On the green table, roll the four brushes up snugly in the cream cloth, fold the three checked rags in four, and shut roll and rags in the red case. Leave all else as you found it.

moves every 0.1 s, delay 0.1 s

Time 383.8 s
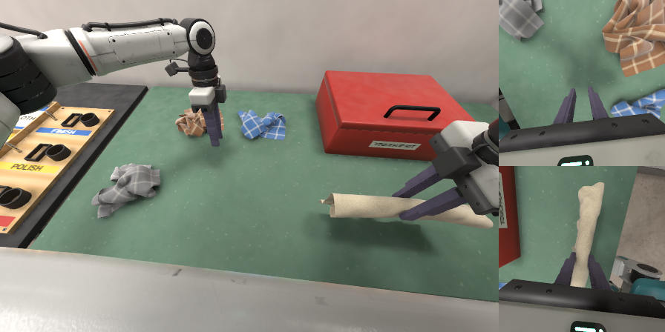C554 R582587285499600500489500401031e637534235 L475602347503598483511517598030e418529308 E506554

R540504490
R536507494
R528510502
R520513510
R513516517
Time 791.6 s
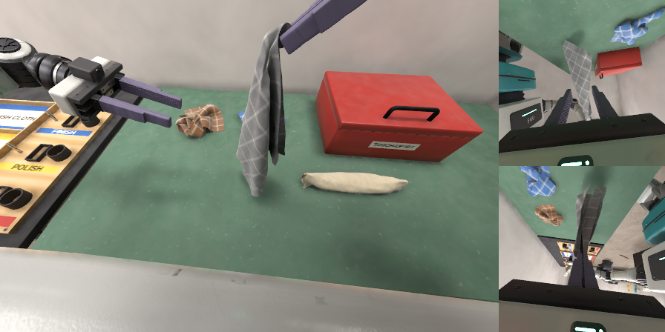C554 R512525320424564509489500401002e615521275 L463558326595531489511500599050e369537264 E506554

hold
hold
hold
hold
hold
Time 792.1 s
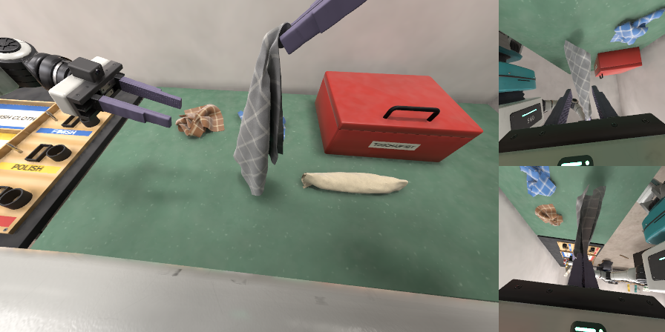C554 R512525320424564509489500401002e615521275 L463558326595531489511500599050e369537264 E506554

hold
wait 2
R501497501500504499500 L501501499500499500500
R501493503499509499500 L503502499
R502491503499512499500 L503502499500499500500
R502492503500512499500 L503502499500498499500
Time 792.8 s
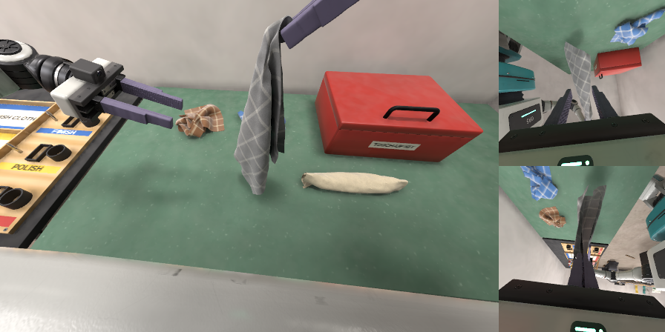C554 R513523321425565515480499402002e615520274 L463558325595531490510500599050e369537263 E506554

R503493503500511499500 L504502499500498499500
R503492503500511499500e501486493 L504502498500498499500
R503492504499511498500 L503502499
R503492503499511498500 L503501498500498500500
R502492503500512499500 L504501499500498500500
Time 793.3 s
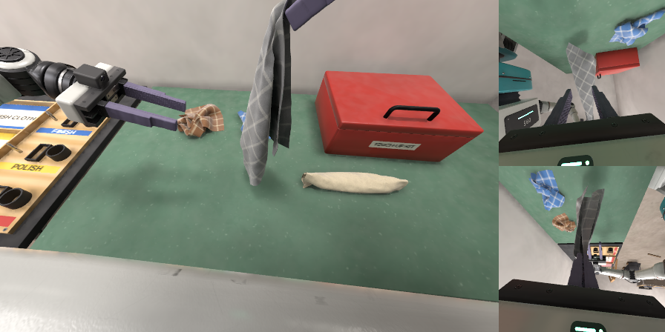C554 R514519323432567530459500409002e616513271 L465559325595529493507500600050e368537262 E506554

R503493503500512499500 L503502499500498499500
R503495504499513499500 L503502499500498499500
R502498504498514499500 L503502499
R502498504499515499500 L503501499500498499500
R502498504499515499500 L504502498
